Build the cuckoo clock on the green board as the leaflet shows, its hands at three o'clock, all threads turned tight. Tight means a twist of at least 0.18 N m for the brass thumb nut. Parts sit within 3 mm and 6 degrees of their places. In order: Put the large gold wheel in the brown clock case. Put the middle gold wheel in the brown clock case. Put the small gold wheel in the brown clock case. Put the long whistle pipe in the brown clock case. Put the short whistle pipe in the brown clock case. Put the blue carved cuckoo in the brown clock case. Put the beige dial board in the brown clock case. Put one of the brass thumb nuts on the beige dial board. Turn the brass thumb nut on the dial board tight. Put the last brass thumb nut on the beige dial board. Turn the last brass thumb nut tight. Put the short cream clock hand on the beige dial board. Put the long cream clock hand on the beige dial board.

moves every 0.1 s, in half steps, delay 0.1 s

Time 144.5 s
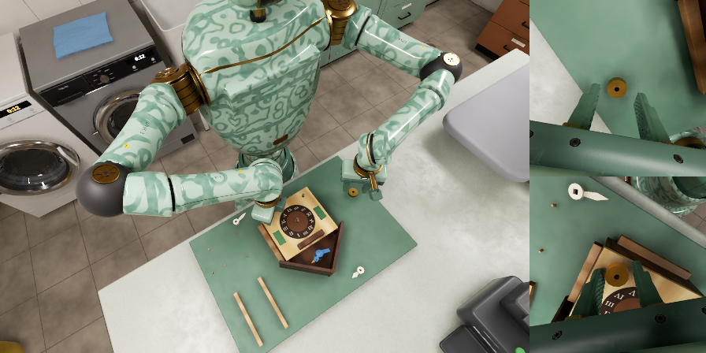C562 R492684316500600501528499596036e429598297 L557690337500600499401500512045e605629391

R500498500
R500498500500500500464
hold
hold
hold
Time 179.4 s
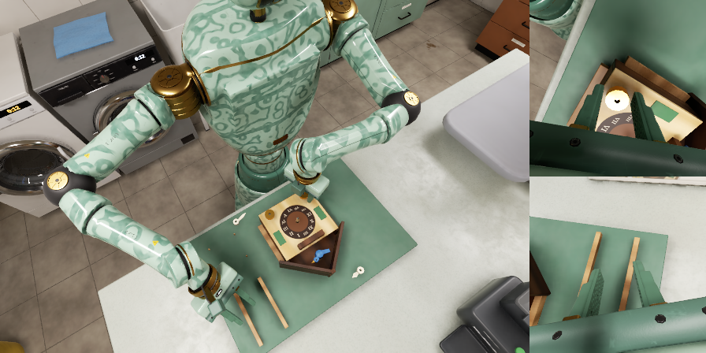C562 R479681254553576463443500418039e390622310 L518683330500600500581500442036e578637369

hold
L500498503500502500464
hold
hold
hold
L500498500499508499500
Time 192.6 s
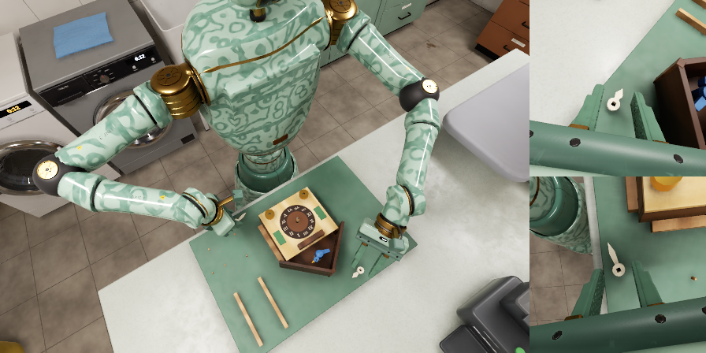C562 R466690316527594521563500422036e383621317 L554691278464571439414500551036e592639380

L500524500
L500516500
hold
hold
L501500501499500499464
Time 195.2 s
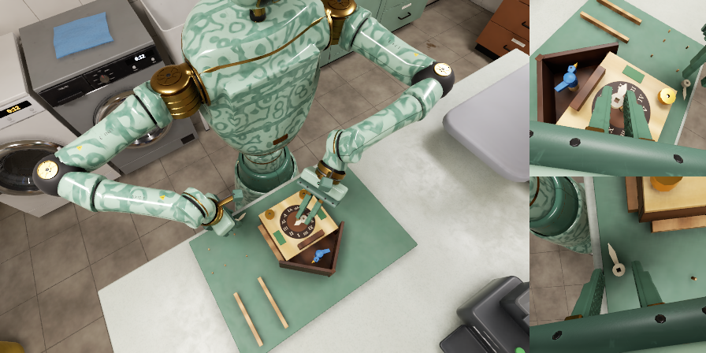C562 R466690316527594521563500422036e383621317 L514671308458571443420501560016e596628381

L488510511501502501500
L497504503
hold
hold
L500504500
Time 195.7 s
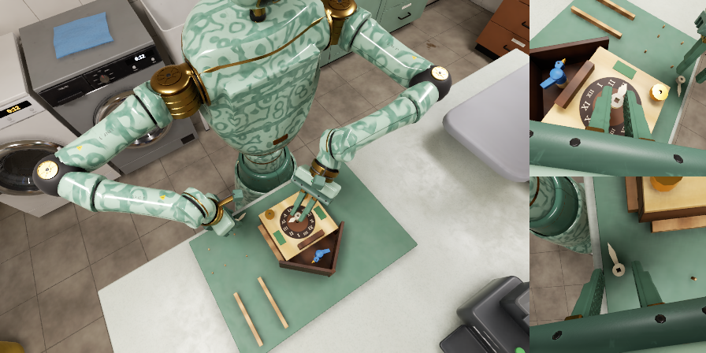C562 R466690316527594521563500422036e383621317 L512673309457571444421500561016e595629381

L500510500501500499500
L500514500
L500512500
L500510500
L500508500
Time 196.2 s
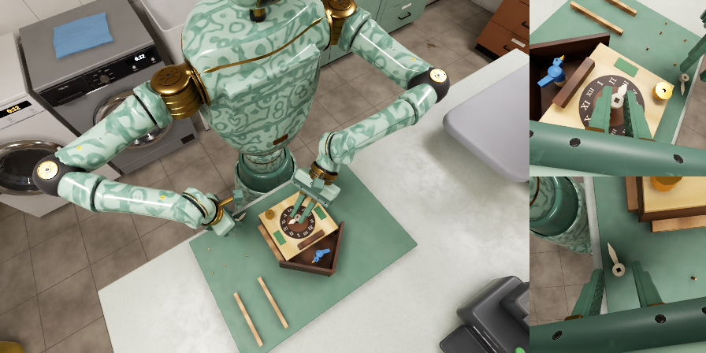C562 R466690316527594521563500422036e383621317 L512675309457571445421500561016e595631380

L499508501
hold
hold
hold
L500504500
L500510500
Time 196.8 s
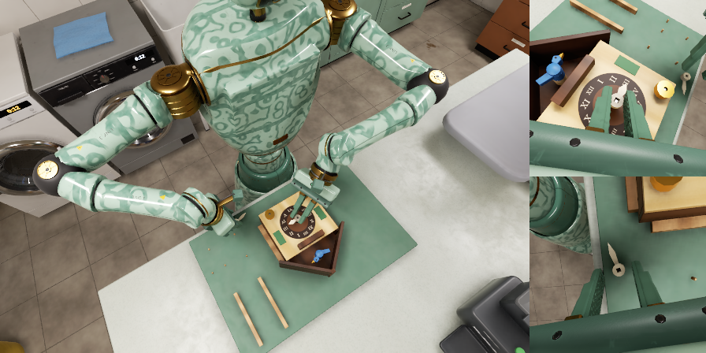C562 R466690316527594521563500422036e383621317 L512677309457571445421500561016e595631380

L500516500
L499518501
L500518500
L500512500
L500506500
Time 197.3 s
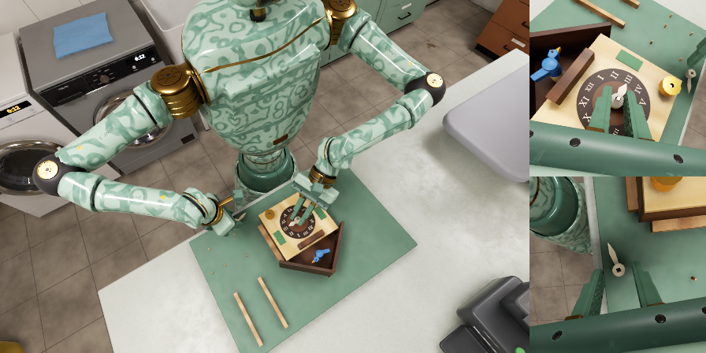C562 R466690316527594521563500422036e383621317 L512681309457571445421500561016e594634381

hold
hold
R501504501 L499502501500500500510
R503510503501500499500 L499500501500500500509
R503518503 L500488500
R500524503501498499500 L500474500
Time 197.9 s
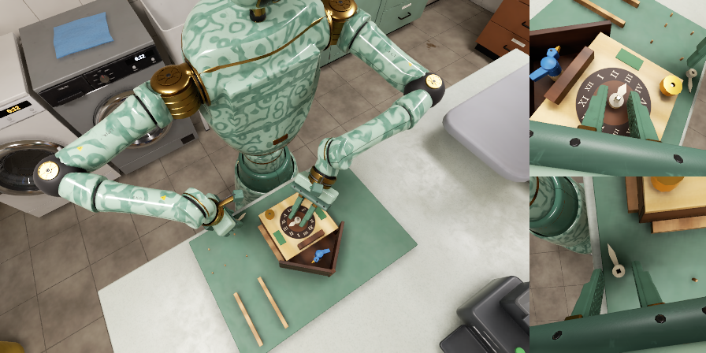C562 R467692316527594522563500422036e383621316 L512681309457571445421500561025e594634381

R500522503 L503468503
R499516501500500500500 L507468507
R500508500 L520480519501498499500
R501502501500500500464 L535492533503498497509
L556498549503500497500
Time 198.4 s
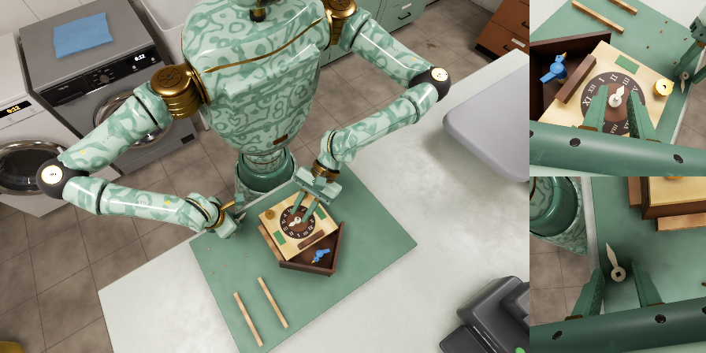C562 R467696316527594522563500422036e384622315 L515675312458572445420500560025e599630384

L571500563506500497513
L579502572506498497500
L576506571506498495500e553482585
L564514561e539484573
L550520546504500496500e528494561
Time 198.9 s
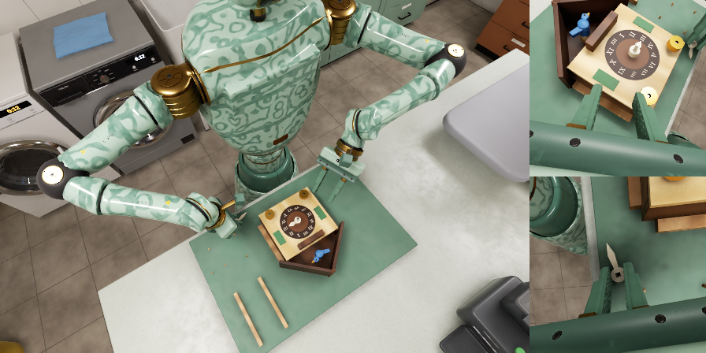C562 R467696316527593523563500423016e384622315 L534675328461575447420500559040e612627404

L533526530504500499500e515506540
L518526516
L507518507
L501506501
hold
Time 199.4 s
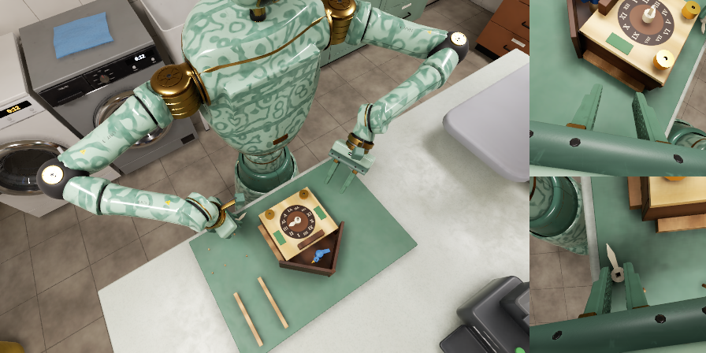C562 R467696316527594523563500423016e384622315 L540681334462576448420500559040e614628411

hold
R500484500500502500500
R500468500500508500500
R504450499500526500500
R513438496500544500500
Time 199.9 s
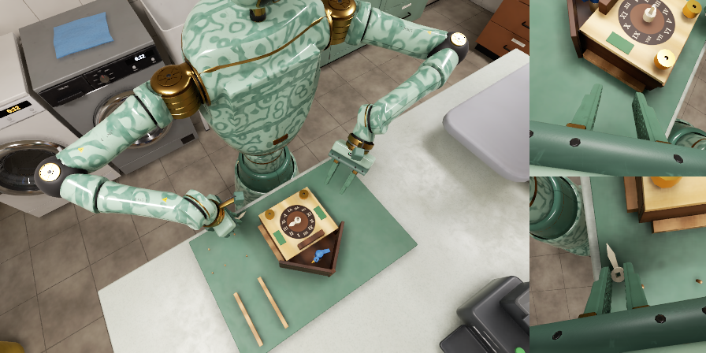C562 R467690316529594520556500417016e382621317 L540681334462577448420500559040e614628410

R528436483500554500500
R541440471501558499500
R554450467501562499500
R564456472500564500500
R572464481499566499500e563480448
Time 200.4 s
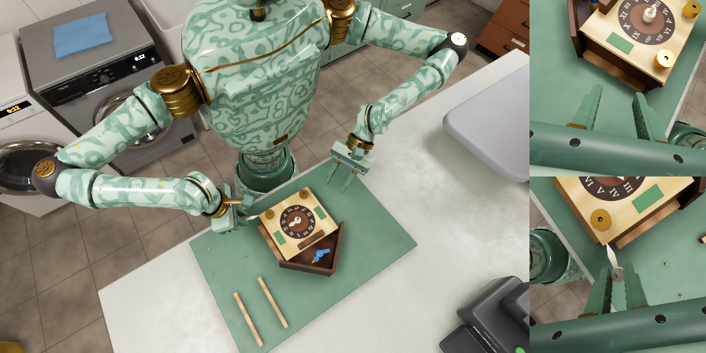C562 R479675309535594502505501400016e388618312 L540681334462577448420500559040e614628410

R573472491499568499500
R569478499500568497500
R565484509501568499500
R557488518500566500500
R550492522500566500500
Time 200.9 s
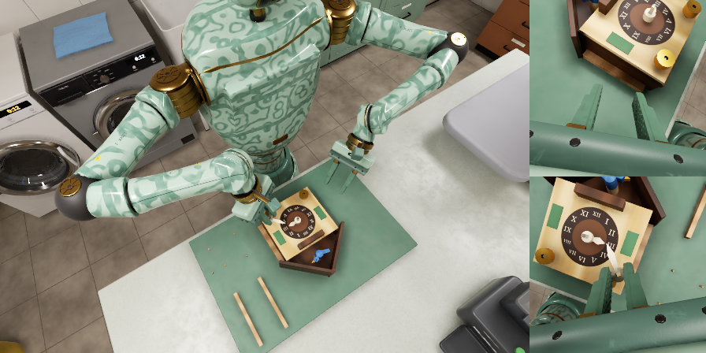C562 R497670310529594481446500416016e412614298 L540681334462577448420500559040e614628410

R547494516499560499500
R548498508499554499500
R551504502500550500500e594488487
R550510498501546499500
R538516498500538500500
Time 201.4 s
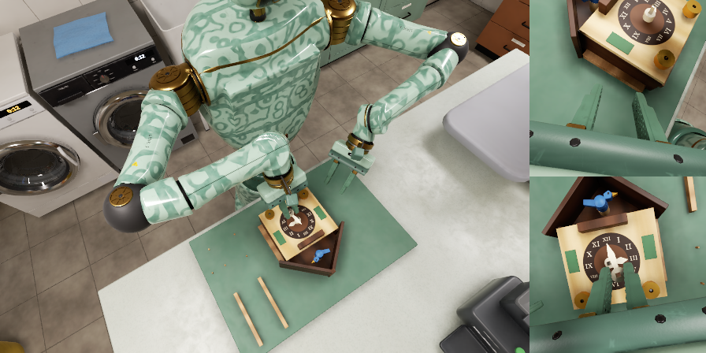C562 R510671311517593469412500452016e437612294 L540681334462577448420500559040e614628410

R518522499500526500500
R506514500499512499500
R500504500
R500498500500500500500
hold
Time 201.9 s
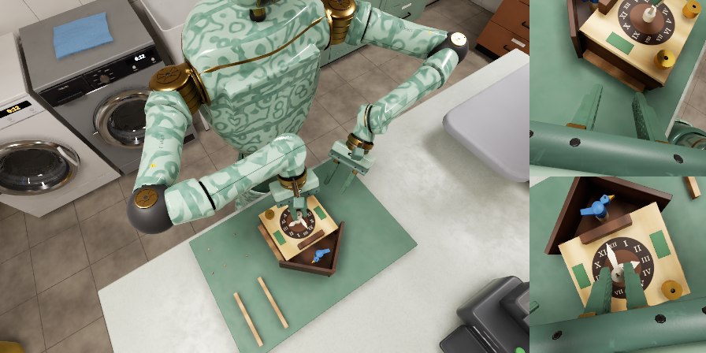C562 R513674311513593467407500463016e443614294 L540681334462577448420500559040e614628410

R500500500
R497506500501498501500
R496512498503496503500
R496514498504496502500
R499514499504498502500
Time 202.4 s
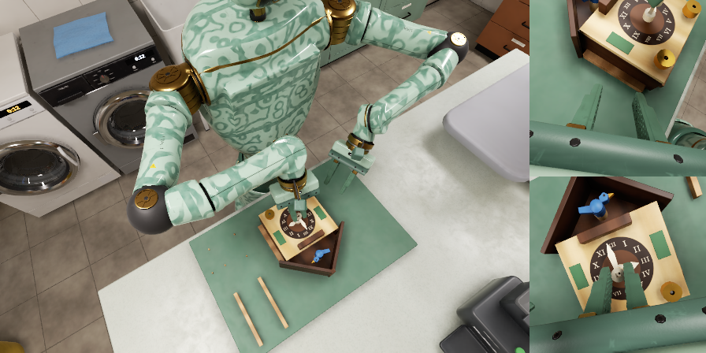C562 R512676310513594469408500461016e442615294 L540681334462576448420500559040e614628410

R499512501
R500508503
R500504500
R500502500
hold
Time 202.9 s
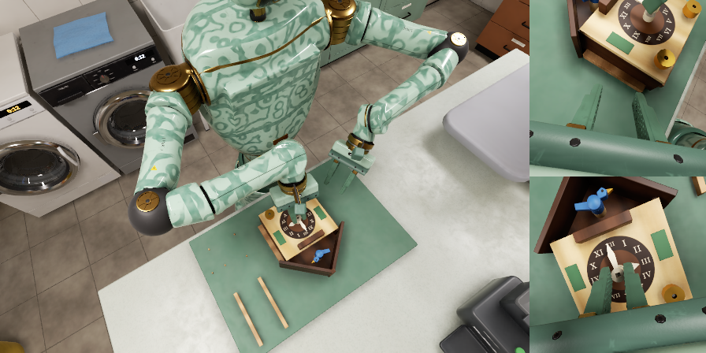C562 R512678310512595470408500461016e442616294 L540681334462577448420500559040e614628410

hold
R499504501
R499508501
R500510500
R500510500
hold
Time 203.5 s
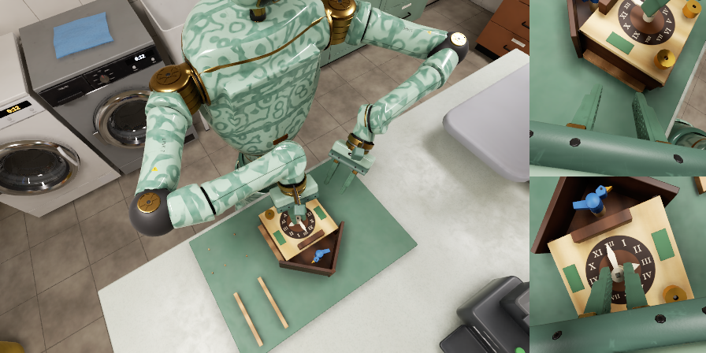C562 R512680310512595470408500461016e442618294 L540681334462577448420500559040e614628410

hold
hold
hold
R499502501500500500510 L500486500
R499500501500500500509 L500468500500500500524
R500486500 L501442499501498499500
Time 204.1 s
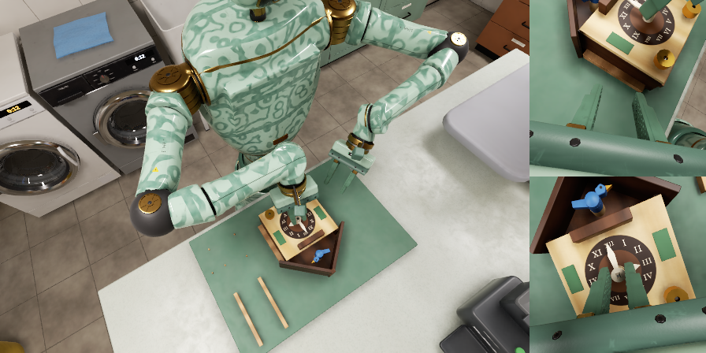C562 R512680311512595470408500461026e442618294 L540679334462576448420500559045e615627410

R500468500499498501500 L503420497501496499529
R496444496496492498500 L503404494
R491426490492484497513 L506404489500498500500
R480422478489480494500 L509420483500498500500
R470428465488476492528 L511442479500498500500e496460496
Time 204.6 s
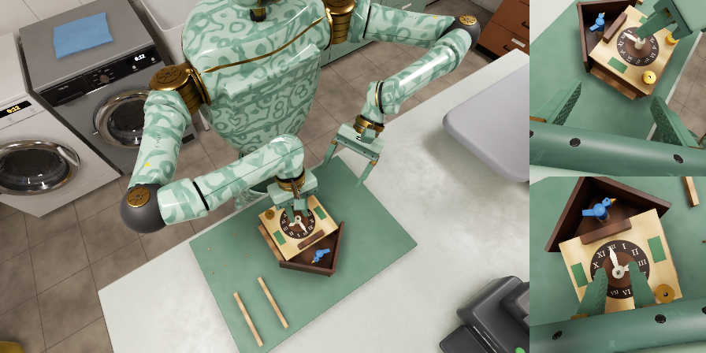C562 R511668309516593467411499454038e436609294 L542657332463577448418500557090e615614410

R459434446486472491500 L514466477e497478494
R446444432485468489523 L512486481e497494494
R441458424485468489500 L508498488
R439468421485468489500
R436480421486468488500
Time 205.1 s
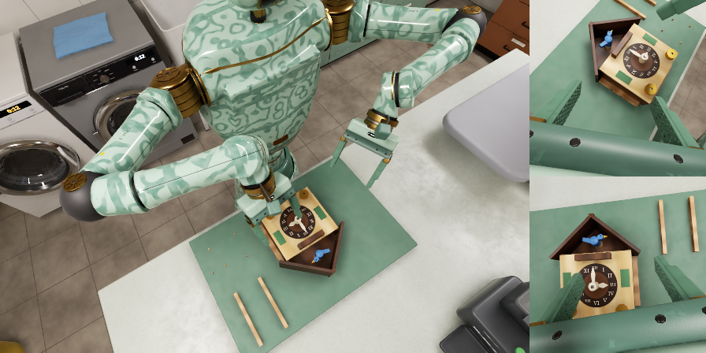C562 R498653292535586463427500431090e405609302 L545651327463577448418499557090e614612409

R436484421488470487500
R440490422489474488500
R445496431491478490500
R460500450495484491500
R476502471497490494500
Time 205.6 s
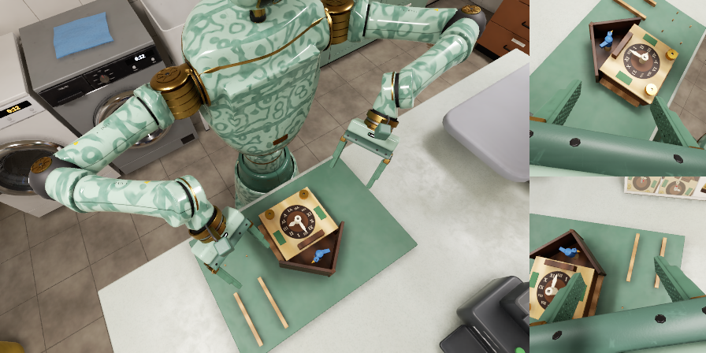C562 R483651273552578466446500416090e385616314 L545651328463577447418500557090e614612409

R489502485497496497500
hold
hold
hold
hold
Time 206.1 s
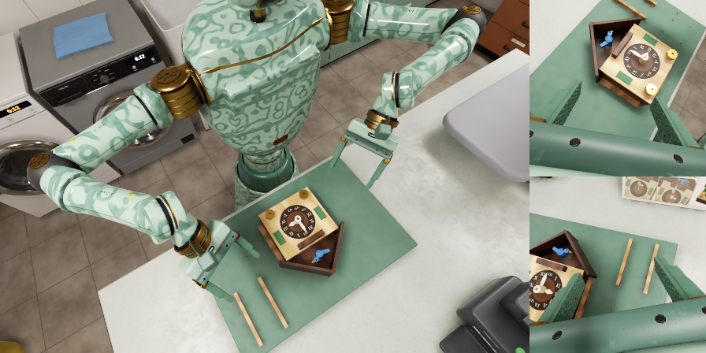C562 R481651270555577467449500414090e384616315 L545651328463577447418500557090e614612409

hold
hold
hold
hold
hold
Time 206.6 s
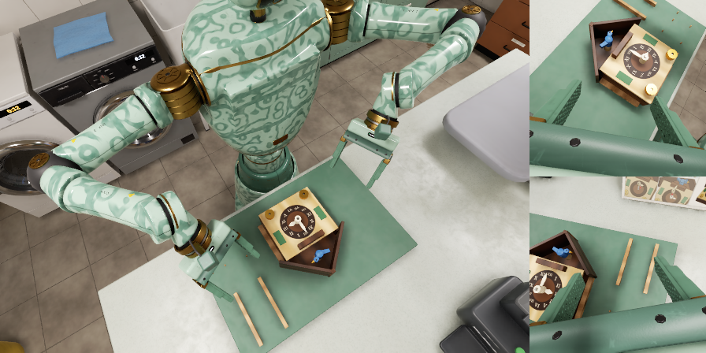C562 R481651270555577467449500414090e384616315 L545651328463577447418500557090e614612409

done
